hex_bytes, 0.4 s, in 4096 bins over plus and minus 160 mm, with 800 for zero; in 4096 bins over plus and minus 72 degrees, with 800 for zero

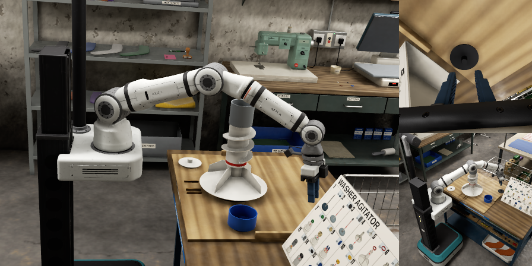R 448 782 1462, 16 98 -9, 52 0 86, 30. Base. Camera 917, 3 37 93, 100 -9 0

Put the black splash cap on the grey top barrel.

7A67D3A967DD7EC753BA6800800800
